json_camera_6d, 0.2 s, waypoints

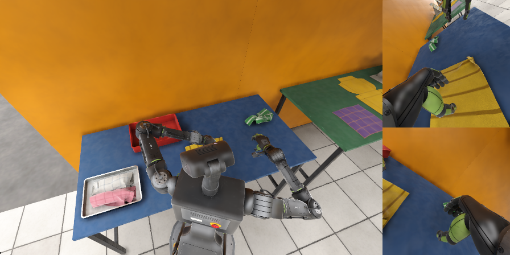R 417 109 1197, -4 29 96, -11 -95 28, 52, tips 15 14 124, 21 81 125, 4 80 125, -13 81 122, -27 83 109. L 124 146 1253, 5 64 76, -80 48 -35, 53, tips 15 -13 125, 21 -81 126, 4 -81 125, -12 -82 122, -28 -84 109. Base. Camera 1909, -2 -67 -74
{"right": {"position": [0.417, 0.109, 1.197], "rotation": [-0.993, 0.092, -0.072, -0.109, -0.953, 0.282], "gripper": 0.052, "thumb": [0.015, 0.014, 0.124], "index": [0.021, 0.081, 0.125], "middle": [0.004, 0.080, 0.125], "ring": [-0.013, 0.081, 0.122], "little": [-0.027, 0.083, 0.109]}, "left": {"position": [0.124, 0.146, 1.253], "rotation": [0.596, 0.595, -0.539, -0.801, 0.483, -0.353], "gripper": 0.053, "thumb": [0.015, -0.013, 0.125], "index": [0.021, -0.081, 0.126], "middle": [0.004, -0.081, 0.125], "ring": [-0.012, -0.082, 0.122], "little": [-0.028, -0.084, 0.109]}, "base": [0.000, 0.000, 0.000]}

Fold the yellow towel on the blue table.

{"right": {"position": [0.417, 0.109, 1.197], "rotation": [-0.993, 0.092, -0.072, -0.108, -0.953, 0.282], "gripper": 0.052, "thumb": [0.015, 0.013, 0.124], "index": [0.021, 0.081, 0.125], "middle": [0.004, 0.080, 0.125], "ring": [-0.013, 0.081, 0.122], "little": [-0.027, 0.083, 0.109]}, "left": {"position": [0.130, 0.159, 1.274], "rotation": [0.418, 0.673, -0.610, -0.908, 0.338, -0.248], "gripper": 0.054, "thumb": [0.015, -0.013, 0.125], "index": [0.021, -0.080, 0.126], "middle": [0.004, -0.081, 0.125], "ring": [-0.012, -0.082, 0.122], "little": [-0.028, -0.083, 0.109]}, "base": [0.000, 0.000, 0.000]}
